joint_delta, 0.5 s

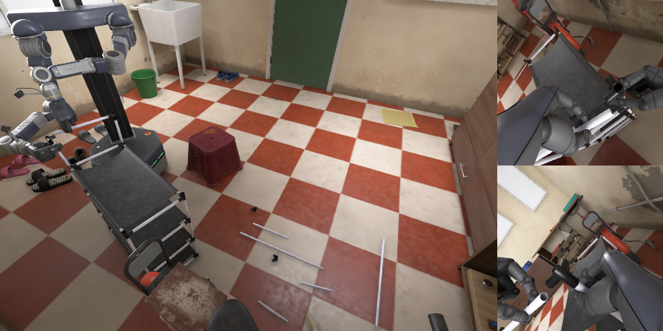R joints 24 24 19 59 81 -88 -8, 536 -246 695, 9 100 -2, 100 -9 -3, 0, tips 16 43 123, 25 49 125, 5 44 122, -10 43 56, -22 42 51. L joints -25 83 -79 48 55 -90 82, 499 -188 747, -24 -5 -97, -95 -20 25, 6, tips 16 -33 124, 24 -54 125, 8 -55 125, -10 -43 56, -22 -42 51. Torso joints 377. Base. Camera 1741 47 1392, -64 38 -67, 50 86 1

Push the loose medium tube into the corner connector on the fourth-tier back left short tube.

R506505502493500497497501t502527486i494485493m499492494r500500500l500500500 L496500502474497494508494t503470487i496517492m498512494r500500500l501501501 B500500500
